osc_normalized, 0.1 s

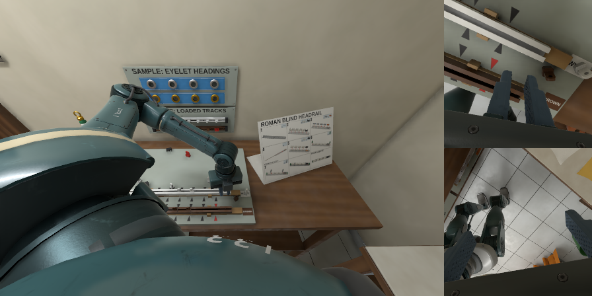R 267 -329 491, 0 -1 -100, 0 -100 1, 110. L 336 243 94, 0 1 -100, 79 -61 -1, 17. Base. Head 40 43. Camera 93 53 615, 56 47 -68, 64 -77 0

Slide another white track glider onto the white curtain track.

[0.000, 0.000, 0.000, 0.000, 0.000, 0.000, -1.00, 0.062, -0.036, 0.003, 0.002, 0.000, -0.199, 0.69, 0.000, 0.000, 0.000, 0.000, 0.000]
